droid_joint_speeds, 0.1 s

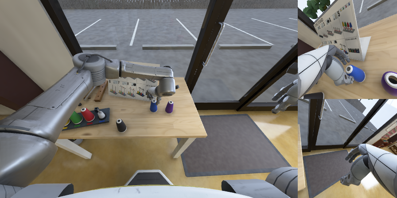R joints 106 127 -91 133 -105 88 -104, 364 -499 343, -1 0 -100, 64 -77 0, 60, tips 12 12 134, 26 89 136, 7 89 135, -11 43 71. L joints 88 19 -86 84 -123 95 -59, 593 -49 111, 0 0 -100, -82 -58 0, 50, tips 13 -18 134, 26 -83 135, 7 -84 136, -11 -44 71. Torso joints 742. Base. Camera 133 -5 639, 67 -1 -74, -2 -100 0

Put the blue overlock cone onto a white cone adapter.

[0.00, 0.00, 0.00, 0.00, 0.00, 0.00, 0.00, 0.42, 0.000, 0.000, 0.000, 0.000, 0.000, 0.000, 0.000, 0.000, 0.000, 0.000, 0.000, 0.000, -0.09, -0.08, -0.07, -0.12, -0.08, -0.09, 0.02, 0.52, 0.000, 0.000, 0.000, 0.000, 0.000, 0.000, 0.000, 0.000, 0.000, 0.000, 0.000, 0.000, 0.000, 0.000, 0.000, 0.00]
